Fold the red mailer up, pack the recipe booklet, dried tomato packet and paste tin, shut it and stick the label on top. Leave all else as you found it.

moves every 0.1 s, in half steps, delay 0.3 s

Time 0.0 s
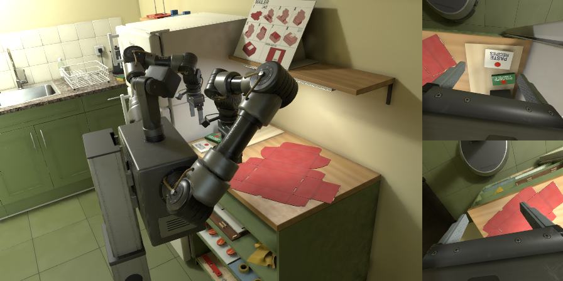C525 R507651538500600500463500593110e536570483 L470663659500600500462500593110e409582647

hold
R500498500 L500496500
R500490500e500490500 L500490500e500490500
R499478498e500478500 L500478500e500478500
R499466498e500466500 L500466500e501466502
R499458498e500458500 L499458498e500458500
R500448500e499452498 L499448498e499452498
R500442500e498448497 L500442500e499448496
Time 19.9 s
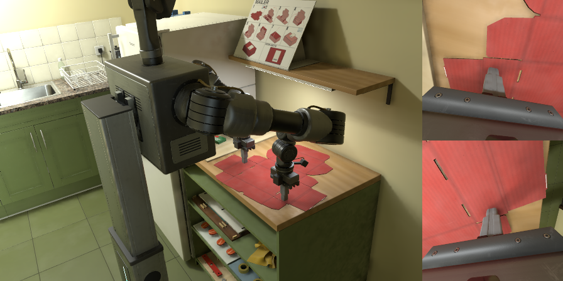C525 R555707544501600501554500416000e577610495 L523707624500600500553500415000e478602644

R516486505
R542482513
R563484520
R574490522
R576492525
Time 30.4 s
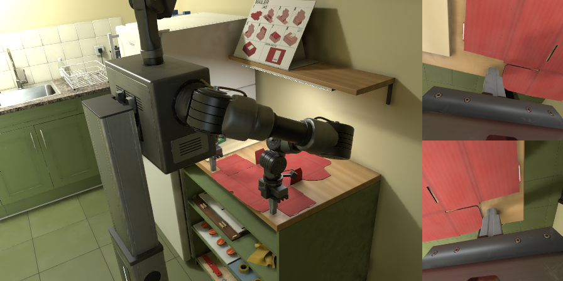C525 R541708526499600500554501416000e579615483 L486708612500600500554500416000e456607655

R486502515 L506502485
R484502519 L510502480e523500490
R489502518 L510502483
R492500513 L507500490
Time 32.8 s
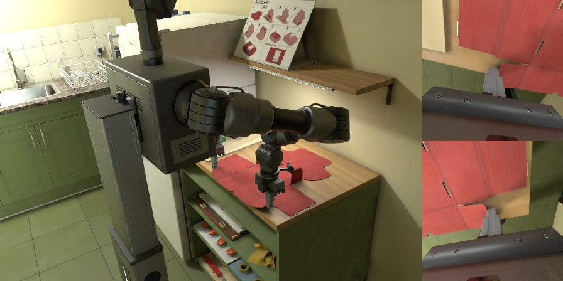C525 R538701531499600502554502416000e580605492 L489702608501600497554497416000e459603655

R456512575 L548514431
R462534563 L540534440
R468548547 L530548450
R481552524502500499500 L517552470
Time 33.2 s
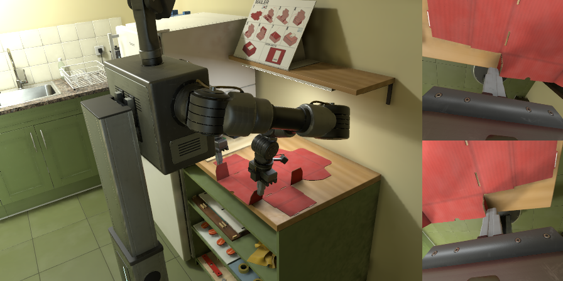C525 R530696544491599514553517417000e578607497 L497696594509599486553483417000e464604652

R491546512 L506546485
R497530502 L501528494
R497506502 L499504496
R492472506 L503470490
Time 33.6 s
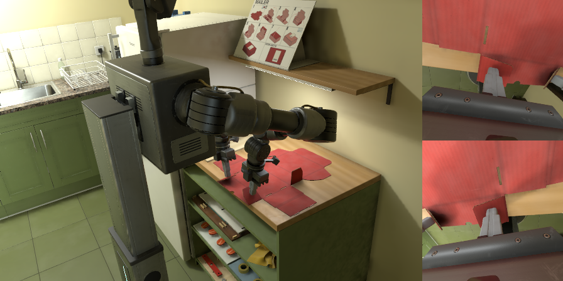C525 R524704552491598515553517417000e572614503 L502705586510598485553482417000e470612646

R488438514 L508438484498500501500
R491418522504500502500 L515418484496500498500e525442506
R496426521505500504500 L516428488493500498500
R498456511505500504500 L511456494
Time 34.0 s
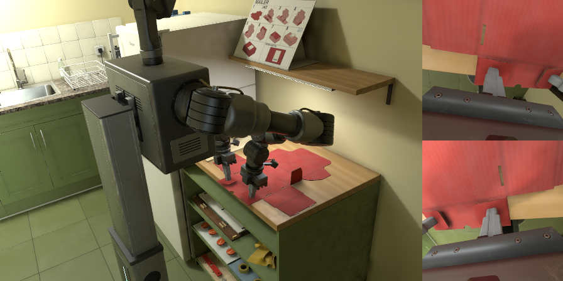C525 R523703553491598515553517417000e572612504 L503703585510598485553482417000e472609646

L506482498497500500500
R501498502
hold
hold
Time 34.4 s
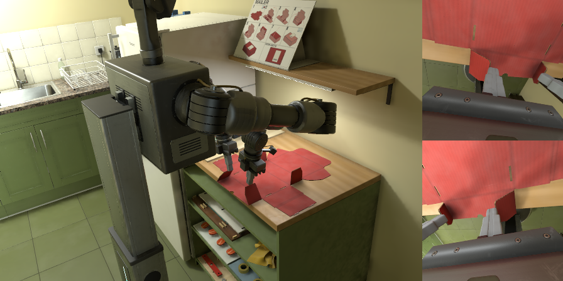C525 R522691556489598518553521418000e574606505 L505692583511598482552479417000e473602647

hold
hold
hold
hold
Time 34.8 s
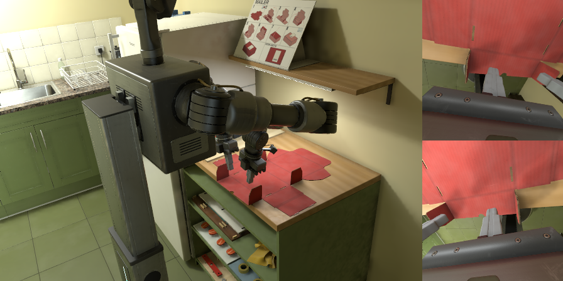C525 R523691556489598518553521418000e574606505 L506691583511598482552479417000e473602647

R532498529501526504519 L503498490504468502510
R558498557503552510532 L506496481507436502525
R562504563500574517500 L504498475507414500500
R542516546496578521534 L503504480505412496540
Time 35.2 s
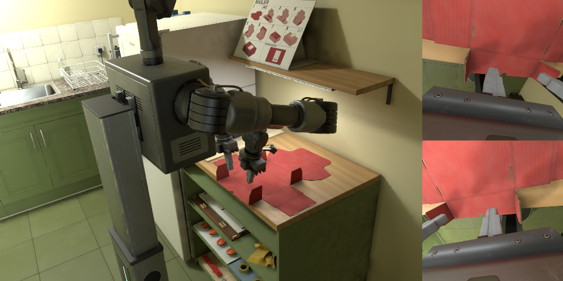C525 R523692556489598518552521418000e574606505 L506691583511598482553479418000e474603647

R526520538494582525500 L498510484504412495528e549506456
R518522537492582526518 L496514488502414493532e561492444
R516522535492584526500 L494514489503412490500e579474428
R517522532492582526514 L496516488503414488520e579480416
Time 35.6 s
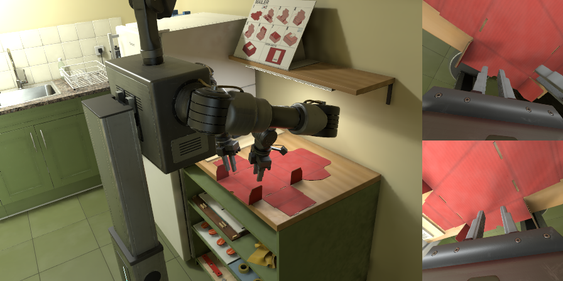C525 R533693567487597522506523403045e574610503 L506692579518598494588481457036e482605639

R517520530492576526500 L494518489503422480500e578486401
R516518528492570523500 L492522489504430475500e573504388
R512518526493564520508 L488522491503440470509e570508367
R510514523495556516500 L490520493504446472500e567506350
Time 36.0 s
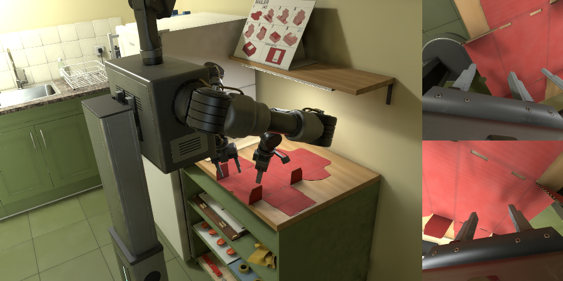C525 R536697574483595525451514414072e571616502 L505695577525597508596475510076e497602624

R508518517497542512530 L495524496503460478500e547510372
R504526509 L499538496e514526432
R502530503 L499540498
R500524503
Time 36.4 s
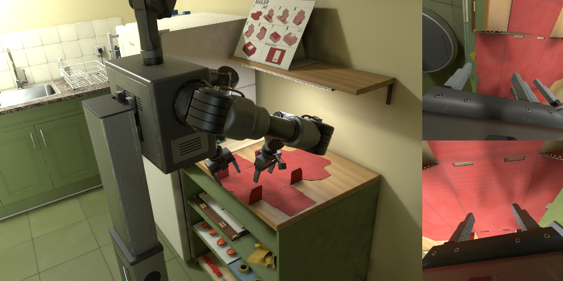C525 R539700579481594528419502441087e569621502 L504699575537590521579457544085e509603599

R498516501 L498508504500500500500
hold
hold
hold
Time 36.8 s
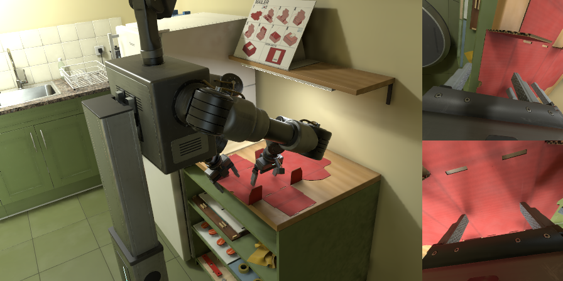C525 R539706579481594529416500445110e567624502 L504705575538589524575455548085e508607597

hold
R502508503 L513504510
R504514505500502500500 L523506518
R502514503 L524504519
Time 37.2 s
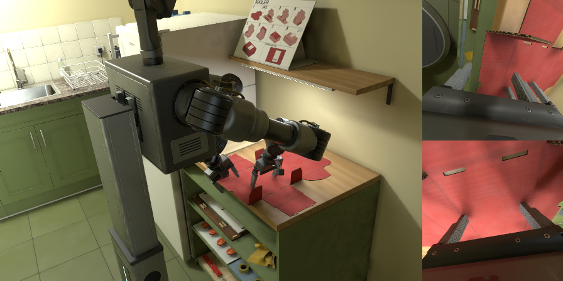C525 R539706579481594529416500445110e567624502 L504704575538589524575455548085e508607597

L517498512
L510490507
L506480505
L506474505
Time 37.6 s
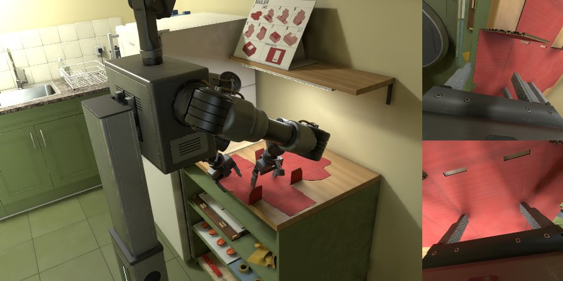C525 R539706579481594529416500445110e567624502 L507705577538589525575454548085e507606603

L509470506
L512466506
L516464511500500500494
L518466511
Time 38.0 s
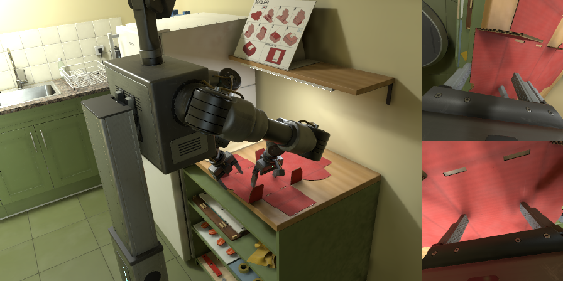C525 R539706579481594529416500446110e567624502 L508701578538589524575455548086e508602604

L522470513500500500484e503460518
L525480514496500505500e493462540
L529490518491500512483
L529502518484498519500e455484594
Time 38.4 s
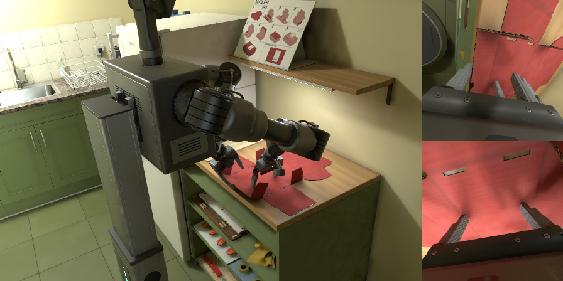C525 R540706580481594529416500446109e567624502 L510695580537590524576455548075e508595606

L527508520482500526477e445502594
L521512514482500529500e452508579
L513514508480500530470e464506555
L503512500480500527500e477500532
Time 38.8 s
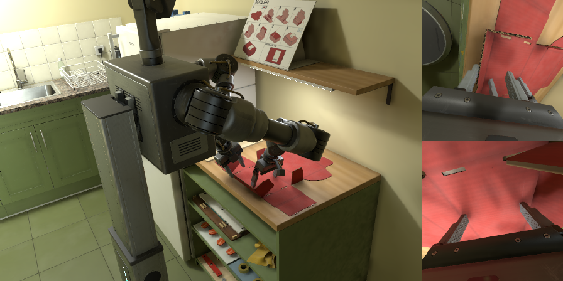C525 R540706580481594529416500446109e567624502 L514694582528594518579466551049e502591620

L496510495482500526478
L495508496486500521500
L501506502489498516500
L503506500493498508500
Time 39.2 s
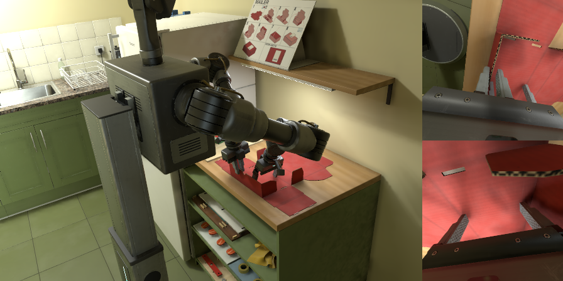C525 R540706580481594529416500446109e567624502 L515696583510599506584489553007e497592628

R497508500500498500491
R497494500 L500506500498498501500
R503478500499498498488
R532460513498498497500 L500508500
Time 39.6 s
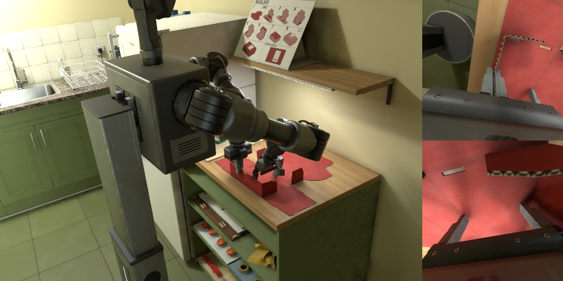C525 R540706580481594529416500446109e567624502 L515696582501600501585499553003e496592629

R564454522495496494497 L503512500
R583454530494494492500 L512512506498496501500
R586456531493494490496 L526512511
R588456531493494490500 L536512515500494500500
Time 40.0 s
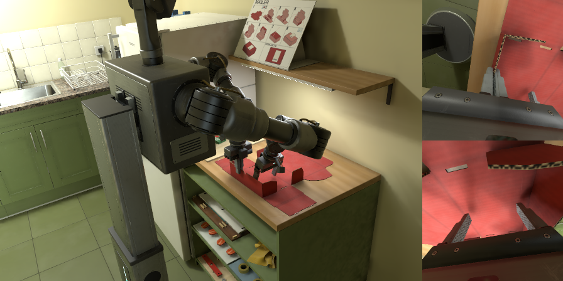C525 R543702581482594528416501445094e568619505 L515696582500600500585499553003e496592629

R589458528491496492497 L539512516500494500500
R590462517487498490500 L538512517502494499500
R592466506485498486500 L538512517502494499500
R594474489480500483500 L532512516500494497500
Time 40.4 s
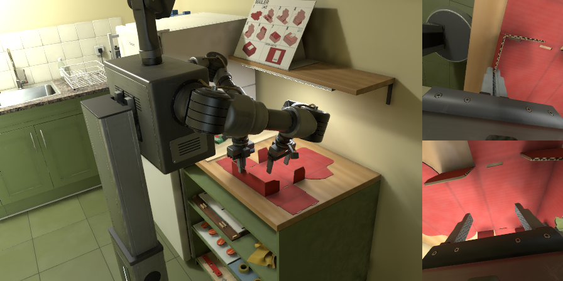C525 R559693586487596523419503442087e568609513 L519696584499600499584501555003e496592629

R592484479478502484500 L527512512
R578496474478502484500 L516512508
R562504476482500486500
R538506484488500491500 L505512504500498500500
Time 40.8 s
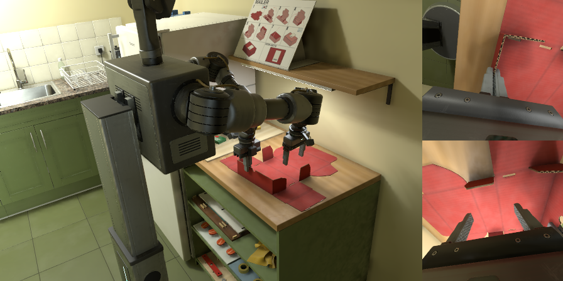C525 R576687586495599512420504441087e564599524 L525696586500600499582501558003e497592628

hold
hold
hold
hold
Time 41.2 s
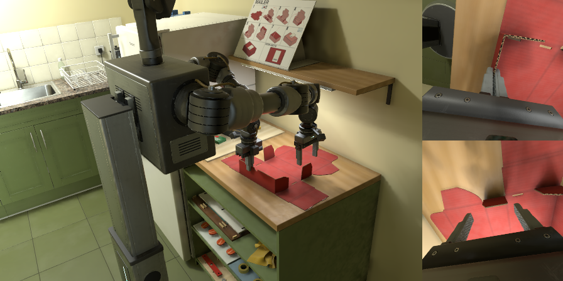C525 R587686582502600503419503441087e558598530 L526696587499600499581501558003e497592628

hold
R504504502
hold
R504504502
hold
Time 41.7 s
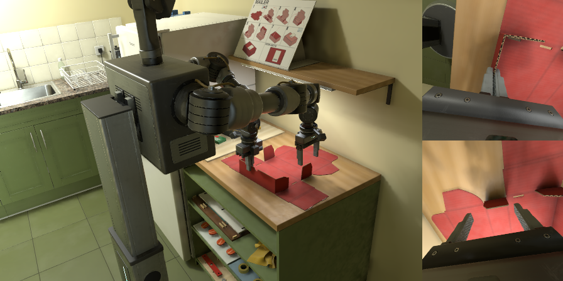C525 R587687582503600502420504441087e558598531 L526696587499600499581501558003e497592628

hold
hold
R499526498500502500500
R495550494
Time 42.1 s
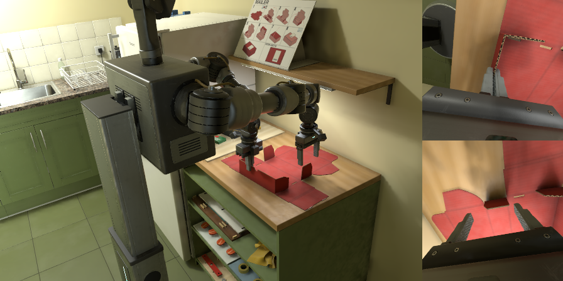C525 R587687582503600502420504441087e557598531 L526696587499600499581501558003e497592628

R495564494498502501500e460540523
R502556499498502501500e442538536
R501540504498500504483
hold
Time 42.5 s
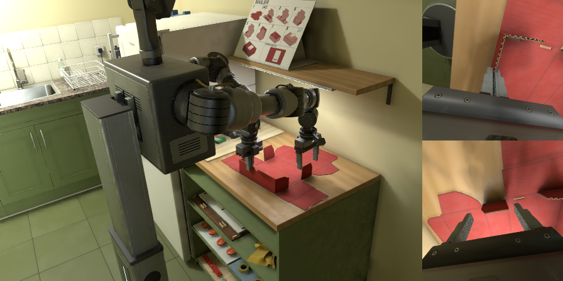C525 R586694581502600502419503442087e555603532 L526696587499600499581501558003e497592628

R504506502497500502500
hold
R503502500498500501500
hold
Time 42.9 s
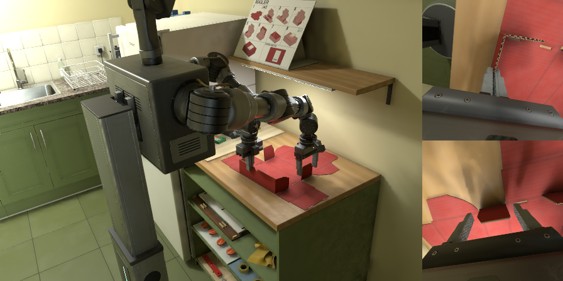C525 R586699581501600501419501442070e547607536 L526696587499600499581501558003e497592627

R503502500500500500488
R503502500
hold
hold
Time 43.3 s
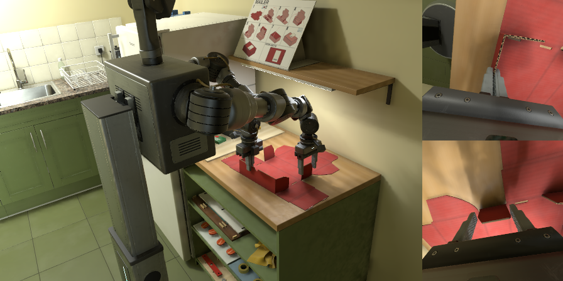C525 R586699581500600500419500442062e547607537 L526696587499600499581501558003e497592627

R499512496500500500494e512498493
R496518491503502498500e535498474
R495510494505500494500e559492456
R497494500506498491500e565494446
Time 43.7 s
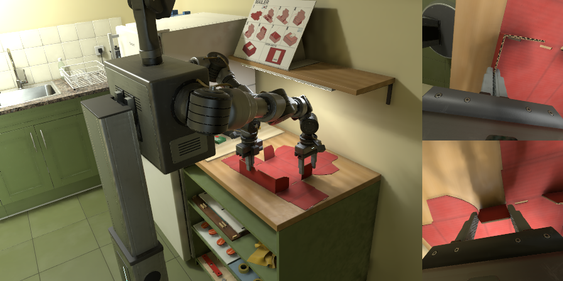C525 R586699581501600501419501442062e548606536 L526696587500600499581501558003e497592627

R496488501506498491500
R496488501507498492500
R493488498512498486500e557508432
R489488496518498477500
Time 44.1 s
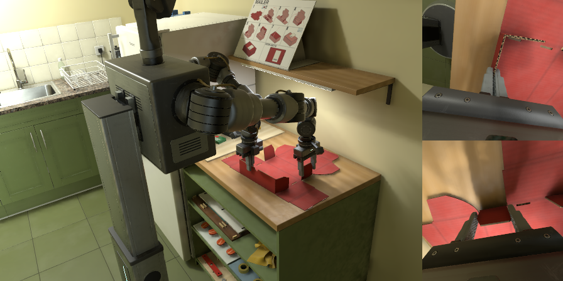C525 R586699581508600504419509442062e559606527 L526696587499600499581501558003e497592628

R487490492523500470500
R484490489524498469500
R483494490523498470500 L502512503502498499500
R480496490523498470500
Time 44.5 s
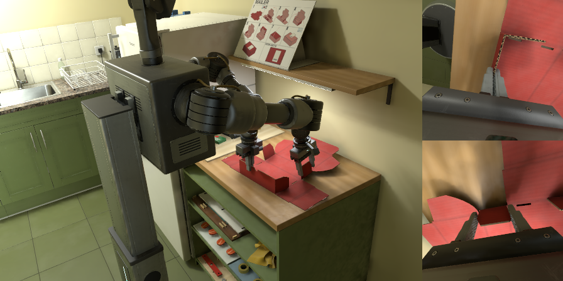C525 R585697580523596515422527444062e569608513 L526696587500600499582501558003e497592628

R480500490522498473500
R480502490521498474511
R484502492514498482500
hold
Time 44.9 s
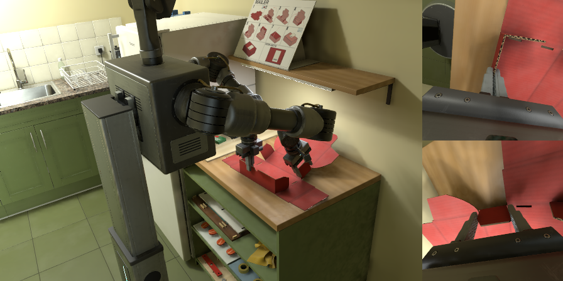C525 R582696578542586529430551451062e573612503 L526696587500600499582500557003e497592628

R494502499502498499500
R497504500500498500503
R490504493494498509500
R479502486487500520504
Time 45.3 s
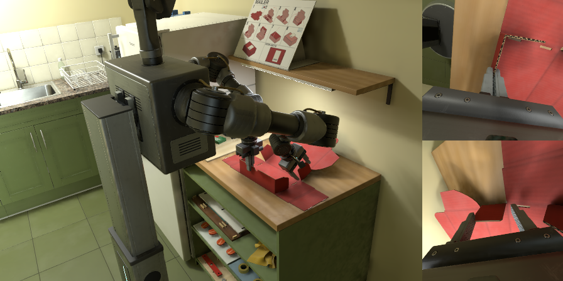C525 R580696577549580535435560454074e574614500 L527696587500600499582500558003e497592628

R469500478479500528500
R466498475475500534500
R465498474473498538500
R464500472472498539500
